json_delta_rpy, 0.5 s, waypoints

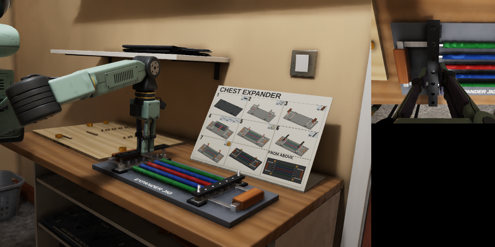R 524 -315 80, 1 0 -100, -1 -100 0, 23. Base. Camera -178 -1083 354, 75 64 -19, 66 -75 5

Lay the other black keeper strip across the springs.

{"arm": {"position": {"x": -1.5, "y": -3.0, "z": -14.9}, "rotation": {"roll": 0.2, "pitch": 0.0, "yaw": 0.0}, "grip": 0.10}, "base": {"forward": 0.0, "left": 0.1, "turn_left": 0.0}}
